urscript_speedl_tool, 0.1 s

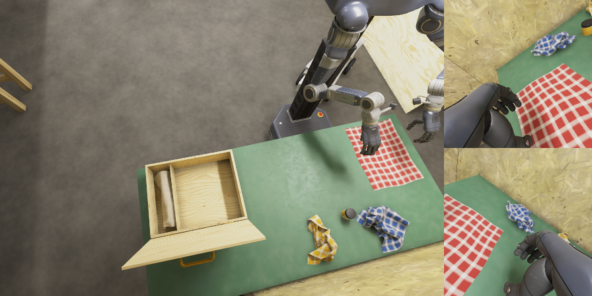R 680 1045 454, 9 100 -1, 23 -3 -97, 49, tips 15 15 125, 21 79 126, 4 80 126, -13 79 122, -28 81 109. L 925 1047 511, -8 100 -6, -23 4 97, 52, tips 15 -13 125, 21 -80 125, 4 -80 125, -13 -81 122, -27 -83 109. Base. Camera 2060, 0 92 39, 100 0 0

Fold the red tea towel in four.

speedl(in_tool([0.000, 0.000, 0.000, 0.00, 0.00, 0.00]), a=5) # right
rq_move(124) # right
set_thumb([0.000, 0.000, 0.000]) # right
set_index([0.000, 0.000, 0.000]) # right
set_middle([0.000, 0.000, 0.000]) # right
set_ring([0.000, 0.000, 0.000]) # right
set_little([0.000, 0.000, 0.000]) # right
speedl(in_tool([0.000, 0.000, 0.000, 0.00, 0.00, 0.00]), a=5) # left
rq_move(117) # left
set_thumb([0.000, 0.000, 0.000]) # left
set_index([0.000, 0.000, 0.000]) # left
set_middle([0.000, 0.000, 0.000]) # left
set_ring([0.000, 0.000, 0.000]) # left
set_little([0.000, 0.000, 0.000]) # left
set_base([0.000, 0.127, 0.00])
